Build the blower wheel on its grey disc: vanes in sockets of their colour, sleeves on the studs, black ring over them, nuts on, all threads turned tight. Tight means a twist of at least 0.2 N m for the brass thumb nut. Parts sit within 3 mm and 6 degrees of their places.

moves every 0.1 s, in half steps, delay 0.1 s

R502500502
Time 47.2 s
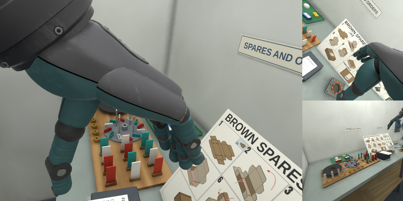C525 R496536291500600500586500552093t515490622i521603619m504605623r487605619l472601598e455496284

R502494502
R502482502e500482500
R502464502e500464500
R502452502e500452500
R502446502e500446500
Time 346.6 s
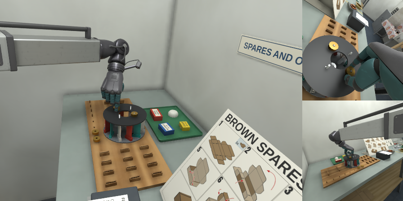C525 R473595426500600500499500400004t515530622i516565623m507533570r492528565l483531556e452542437

R501498498502430501500t499501500i501500500m500500499r500499500l500500499
R501498498500404500500t499500500i501500500m500500499r500499500l500500499
R503500499500396500500t499500500i501501500
R503500499500396500500t499500500i500501500
R501500498501396498500t499498500i500502500m500500501r500501501l500500501
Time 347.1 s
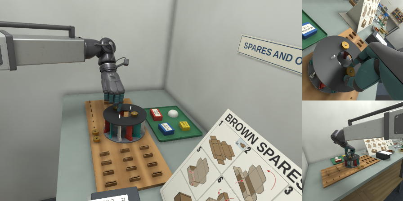C525 R473594426499600500547501412007t516528622i516566623m507533570r492528565l483531556e438542429

R501500498501394498500t499497499i499503500
R501500498503394499500t499497499i500502500
R503500499503394499500t500497500i500502500m500500505r500501504l500500505
R503500499503396499500t500501500i499498500m499504516r499503512l500501514
R503500499503396499500t500505500i499495499
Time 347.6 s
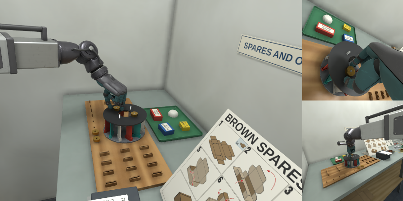C525 R473595426498600499600502496011t515524622i516569623m507533572r492529567l483531557e428542407

R503498499503394499500
R503498499502394501500t500505500i499501500m500501503
R503498499504396501500t500504500i500503500
R504498500504396501500t500504500
R504498500504398501500t501503499i501496500r500499499
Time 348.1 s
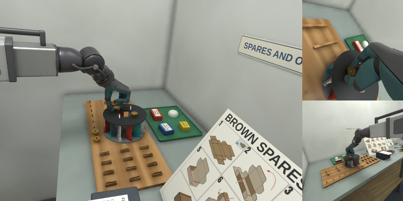C525 R473595426499600498562502578008t515530622i515569623m506536587r491532578l482532569e438541390

R506498502504454501500t500508497i501490499m500498496r500499496l500500498
R504500501502534501500t501513495i502486497l501499496
R500500500502588501500i501489498m500498496r500499496
R503500499502602501500t501515495i501489498m500498496r500499496l502500496
R502498501500606500500t502514496m500498496r500499496l501500496
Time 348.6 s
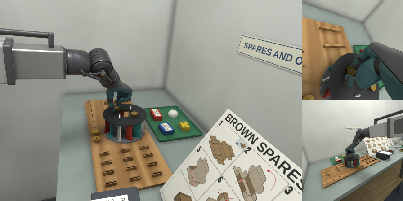C525 R473595426499600499553501585004t515531621i516566623m506535583r491531575l483531566e441542388

R504498501498606499500i502487497m500499496r500499496l501500496
R504500501499606497500m500499496r500499496l500499496
R503500499499606497500m501499496r500499496l500500496
R503498499498606499500m501499496r500499496
R504498500498606499500t503514495m500499496r500500496l500500498
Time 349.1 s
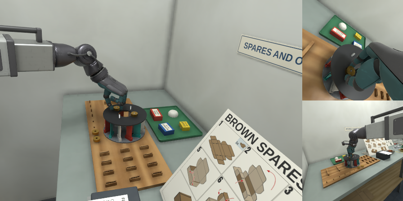C525 R473595426499600500600501507003t515531622i516566623m507532577r491529570l483531559e427542404

R504500500498606499500m500500496r500500496
R503500499498606499500i501488498m500500497r500500496
R503498499497606501500
R503498499499606502500m500501498r500500497
R503500499499606502500
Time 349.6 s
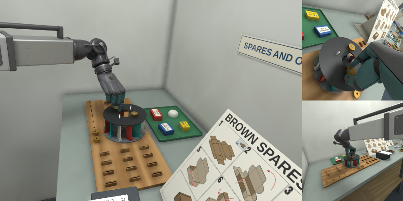C525 R473595426500600500565500424003t516531622i516565623m507532572r492529565l483531557e435542427

R503500499499604504500t502513496i501490498m500500499
R503498499499546504500t501506498i501496499r500500499
R503498499499464504500t500499500i500501500m500499501r500500501l500500501
R501500496499412502500l500500501
R501500496500398500500t500499500l501500500
